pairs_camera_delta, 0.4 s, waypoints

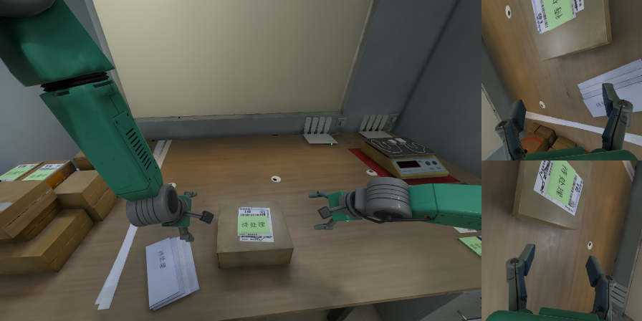R 239 161 564, -33 36 87, -3 -93 37, 83. L -150 171 546, 9 38 92, 3 92 -39, 112. Base. Head 10 33. Camera 660, 0 -84 -55

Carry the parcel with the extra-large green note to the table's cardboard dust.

R: position x=+1 y=-3 z=-2 rotation rx=+0.2 ry=+0.0 rz=+0.0 grip=+31 | L: position x=-1 y=-3 z=-1 rotation rx=-0.3 ry=-0.1 rz=+0.1 grip=+2 | base forward=+0 left=+0 turn_left=+0.0 | head pan=-0.1 tilt=+0.0
